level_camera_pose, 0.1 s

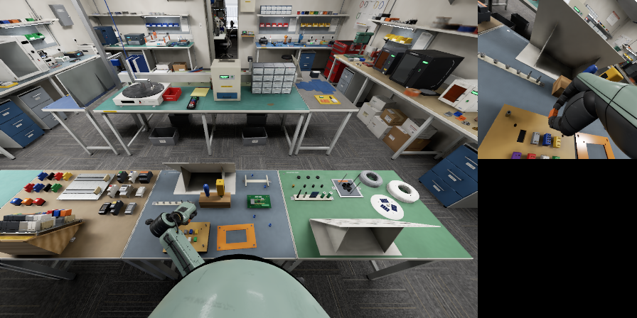R -271 829 376, 1 100 1, 25 -1 97, 7, tips 20 37 148, 21 73 150, 8 54 76, -14 51 67. Base. Head 0 45. Camera 933, 0 71 71, 100 0 0
R432707344501600501525499597007t500500500i500500500m500500500r500500500 B500500500 E500500

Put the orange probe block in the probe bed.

R424709336500600501511499599000t501509498i502491497m500500501
